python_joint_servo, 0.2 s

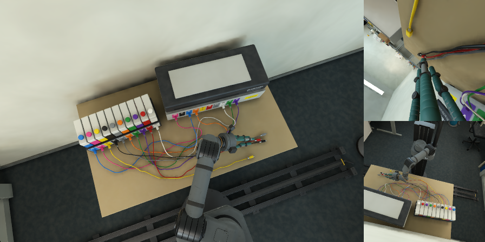R joints -51 85 83 87 90 -71 99, 414 -344 46, -15 -89 -44, 7 43 -90, 27. Torso joints 821. Base. Camera 315 97 1303, 26 -8 -96, -32 -95 -1
arm.servo_j([-0.891, 1.487, 1.450, 1.518, 1.573, -1.237, 1.727])
arm.gripper.move(0.027)
torso.move(0.821)
base.move(0.000, 0.000, 0.000)

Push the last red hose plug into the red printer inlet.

arm.servo_j([-0.892, 1.488, 1.454, 1.516, 1.573, -1.241, 1.731])
